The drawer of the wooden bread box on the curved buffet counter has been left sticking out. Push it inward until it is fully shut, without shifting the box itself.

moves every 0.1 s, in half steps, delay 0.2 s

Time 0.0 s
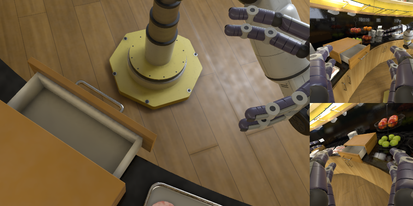C566 R408634415513524404406533496202t529383735i529616735m471616735r471384735e353703558 L558627332401515497497499600201t529617735i529383734m471383734r471617734e660729349

hold
L495500497501498497500
L489502491503494495500
L476506485505490490500
L466510479510486484500
L455512477512482479500
L445516478512478477500
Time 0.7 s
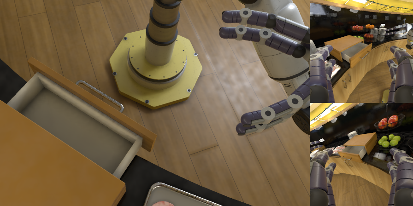C566 R408634415513524404406533496202t529383735i529616735m471616735r471384735e353703558 L555628329402521493492496600201t529617735i529383734m471383734r471617734e662726348

L437522481511476475500
L435524487513476475500
L434526498513476475500
L433530507513474475500
L435534515511476475500
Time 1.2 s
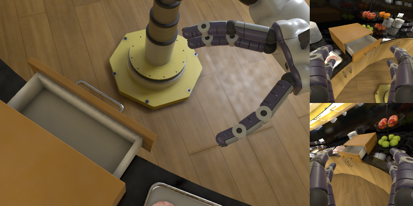C566 R408634415513524404406533496202t529383735i529616735m471616735r471384735e353703558 L540634324412544479471487595201t529617735i529383734m471383734r471617735e672702341

L436536523511478475500
L440536530512478477500
L445536532510480480500
L450534533510482480500
L451534537510484480500
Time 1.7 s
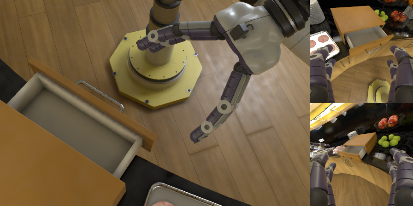C566 R408634415513524404406533496202t529383735i529616735m471616735r471384735e353703558 L522645329433566468446486583201t529617735i529383735m471383734r471617735e674655332

L450534541512484479500e440354484
L452536545512484479500e425366482
L450542546512484479500
L444542548512484479500
L450540546513486481500
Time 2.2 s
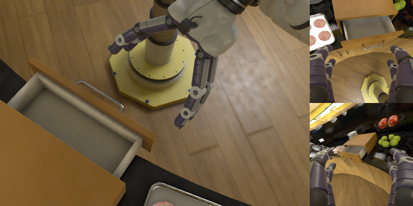C566 R409634415513525404406533496202t529383735i529616735m471616735r471384735e353703558 L512655338451580465431489572201t529617735i529383735m471383734r471617735e662624329

L451546543513486481500
L445552543513486481500e381406503
L438556543513486481500e368418503
L437560531512486486500e374440501
L439556513509490489500e396466498
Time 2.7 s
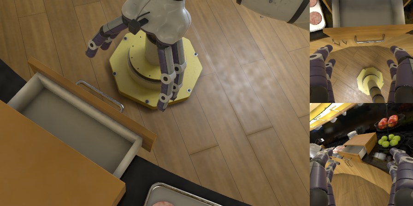C566 R408634415513525404406533496202t529383735i529616735m471616735r471384735e353703558 L498667350473591468419497558201t529617735i529383735m471383734r471617735e633590330

L452548495e430492493
L460538479e462510487
L473524475501502504500e489518485
L482514478
L491508484
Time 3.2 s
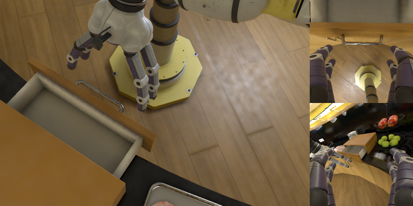C566 R408634415513524404406533496202t529383735i529616735m471616735r471384735e353703558 L485680350484594471415502552201t529617735i529383735m471383735r471617735e606579330

hold
hold
hold
L496500493
L491500484
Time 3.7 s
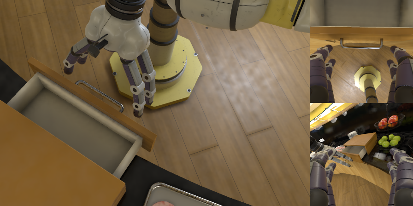C566 R408634415513524404406533496202t529383735i529616735m471616735r471384735e353703558 L484682348483594471415501553201t529617735i529383735m471383735r471617735e605581328

L486498475
L479498469
L474498458
L469502451498500501500e486510490
L468502445e486514488
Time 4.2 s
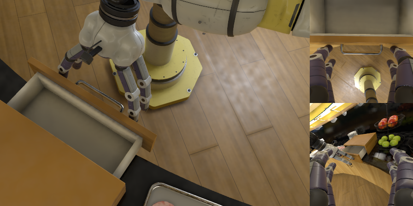C566 R408634415513524404406533496202t529383735i529616735m471616735r471384735e353703558 L480682342483594471415500553201t529617735i529383734m471383735r471617735e604582327

L468502445497500503500e486512490
L466500446e487510492
L468500445e487508492
L469502449497500503500e487508494
L473500456t501499500e490508495
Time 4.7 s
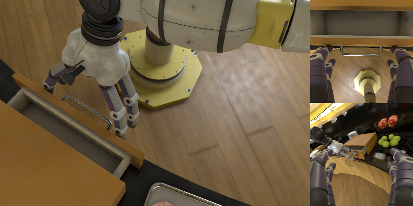C566 R408634415513524404406533496202t529383735i529616735m471616735r471384735e353703558 L472682329483594471415501553201t529617734i529383734m471383735r471617735e600585325

L479500467e494506496
L483500472497500503500e497504497
L487500479e499504496
L491500486497500503500
Lt501499501
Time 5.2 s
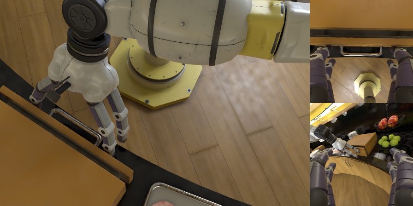C566 R408634415513524404406533496202t529383735i529616735m471616735r471384735e353703558 L466682319482594470415501553201t529617734i529383734m471383735r471617735e596586324

hold
hold
L499500498t501500500
L498500494
L496500493
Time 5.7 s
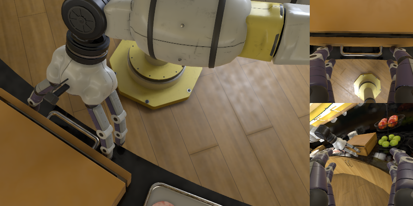C566 R408634415513524404406533496202t529383735i529616735m471616735r471384735e353703558 L465682318481593469415500553201t529616735i529383734m471383735r471617735e596587323

L496500493
L496500495t501500500
L496500495
L496500493
L495500491
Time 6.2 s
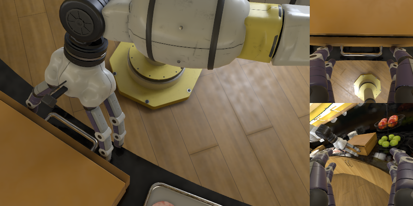C566 R408634415513524404406533496202t529383735i529616735m471616735r471384735e353703558 L464682317481593469415500553201t530617735i529383735m471383735r471617735e595587323

L500500500500500500500
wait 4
Li500501500
L501498502
L508496512t501500499
L516490524i500501501
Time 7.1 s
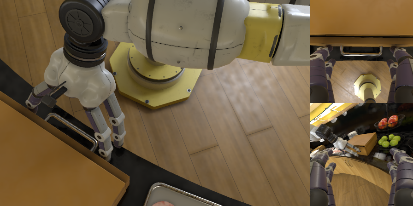C566 R408634415513524404406533496202t529383735i529616735m471616735r471384735e353703558 L464682317481593469415500553201t530617735i529383734m471383735r471617735e595587323

L526482540t500501500
L531472551502500499500t499500500i500499500
L535458556e525484513
L535448556503500497500e524482515
L532440555e521478519
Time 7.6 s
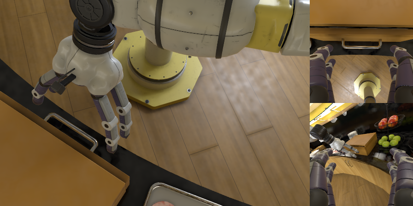C566 R408634415513524404406533495202t529383735i529616735m471616735r471384735e353703558 L469678324480593469415500553201t530617734i529384735m471383735r471617735e600584325

L528434548505500496500
L523438539
L517446528
L511462520
L506476513503500495500
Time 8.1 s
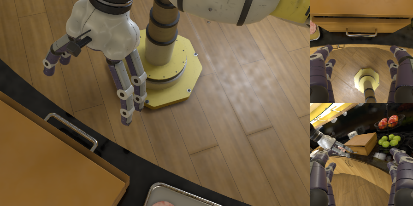C566 R408634415513524404406533495202t529383735i529616735m471616735r471384735e353703558 L477663337480593470415499553201t530616734i529383735m471383734r471617735e607579330

L504488505
hold
hold
hold
hold
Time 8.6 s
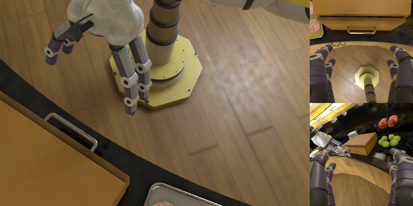C566 R408634415513524404406533496202t529383735i529616735m471616735r471384735e353703558 L479657340482594471415500553201t530616734i529383735m471383735r471617735e607576333

hold
hold
hold
hold
hold
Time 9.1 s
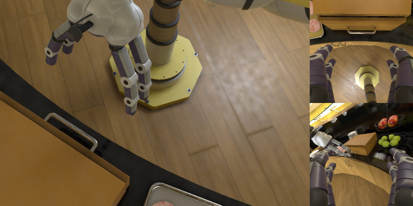C566 R408634415513524404406533496202t529383735i529616735m471616735r471384735e353703558 L479657340483594472415500553201t530616734i529383735m471383735r471617735e607576333

hold
hold
hold
hold
hold
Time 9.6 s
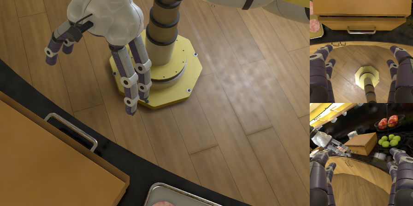C566 R408634415513524404406533496202t529383735i529616735m471616735r471384735e353703558 L479657340483594471415500553201t530616734i529383735m471383735r471617735e607576333

done
